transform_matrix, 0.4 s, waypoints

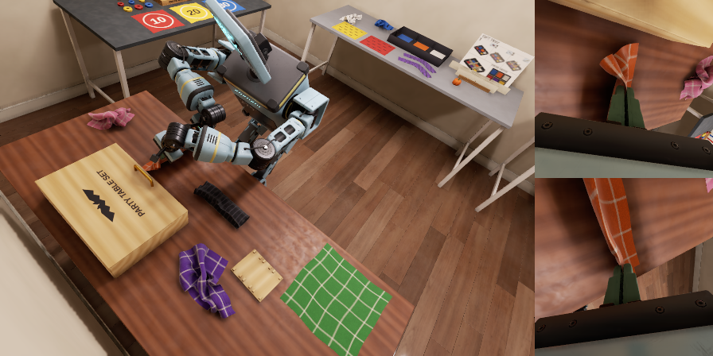R 451 -48 99, 0 -48 -88, -1 -88 48, 2. L 631 -44 101, 1 -48 -88, 0 -88 48, 2. Base. Camera 1074 667 1005, -57 -29 -76, -63 75 19
right matrix: 1.000 -0.013 -0.004 0.451 -0.013 -0.879 -0.476 -0.048 0.003 0.476 -0.879 0.099; gripper: 0.002
left matrix: 1.000 -0.004 0.008 0.631 0.001 -0.878 -0.479 -0.044 0.009 0.479 -0.878 0.101; gripper: 0.002
base: 0.000 0.000 0.000

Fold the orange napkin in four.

right matrix: 1.000 -0.013 -0.004 0.451 -0.013 -0.880 -0.475 -0.049 0.003 0.475 -0.880 0.099; gripper: 0.000
left matrix: 1.000 -0.004 0.008 0.631 0.001 -0.879 -0.477 -0.045 0.009 0.477 -0.879 0.100; gripper: 0.000
